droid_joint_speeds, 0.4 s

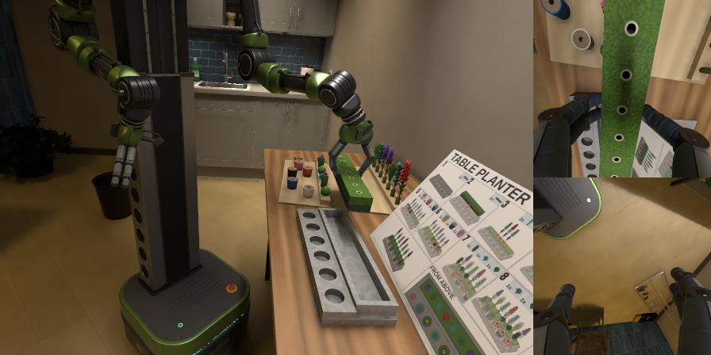R joints -2 -41 117 1 -107 34, 138 -267 119, 7 -35 -93, 89 -40 22, 126, tips 0 -75 146, 12 74 147, -12 74 147. L joints -9 9 82 -31 -65 -126, 566 194 148, -1 -1 -100, 79 62 -1, 49, tips 0 33 144, 12 -33 146, -12 -33 146. Torso joints 828. Base. Camera 891 -566 453, -59 71 -40, 75 66 6

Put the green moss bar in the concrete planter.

[-0.01, 0.00, 0.00, 0.00, 0.00, 0.01, 0.00, 0.000, 0.000, 0.000, 0.000, 0.000, 0.000, 0.000, 0.000, 0.000, -0.28, 0.30, -0.47, -0.17, -0.11, 0.47, 0.73, 0.000, 0.000, 0.000, 0.000, 0.000, 0.000, 0.000, 0.000, 0.000, 0.000, 0.000, 0.000, 0.000]
